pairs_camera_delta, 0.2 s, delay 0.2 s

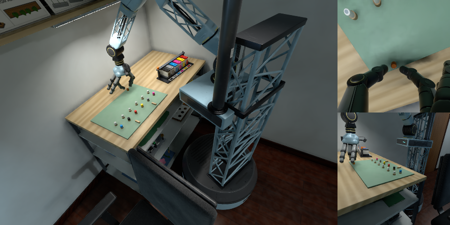R -310 -199 1285, 9 71 70, -85 42 -32, 29, tips 0 -27 176, 30 124 157, 0 25 178, -30 124 157. Base. Camera 1606, -9 -71 -70

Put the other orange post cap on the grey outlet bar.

position x=+0 y=+4 z=+4 rotation rx=+0.0 ry=-0.2 rz=+0.2 grip=+1 thumb thumb_x=+0 thumb_y=+0 thumb_z=+0 index index_x=+0 index_y=-1 index_z=+1 middle middle_x=+0 middle_y=+0 middle_z=+0 | base forward=+0 left=+0 turn_left=+0.0
